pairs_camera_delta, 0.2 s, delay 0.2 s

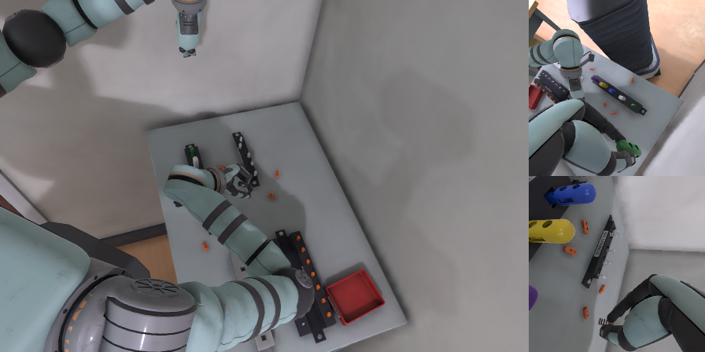R -39 37 899, 58 55 60, 25 -82 51, 0, tips 13 30 104, 13 48 105, 6 36 61. L -167 -283 803, -16 -6 99, -7 -100 -7, 5, tips 12 -27 105, 13 -51 106, 6 -38 53. Base. Camera 865, 9 -52 -85

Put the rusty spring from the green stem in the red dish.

R: position x=+74 y=+65 z=-26 rotation rx=-1.1 ry=+7.7 rz=+14.3 grip=+1 thumb thumb_x=+0 thumb_y=+0 thumb_z=+0 index index_x=+0 index_y=+0 index_z=+0 middle middle_x=+0 middle_y=+0 middle_z=+0 | L: position x=+1 y=+0 z=+0 grip=-5 thumb thumb_x=+0 thumb_y=-8 thumb_z=-2 index index_x=+1 index_y=+9 index_z=-3 middle middle_x=+0 middle_y=+0 middle_z=+0 | base forward=+0 left=+0 turn_left=+0.0
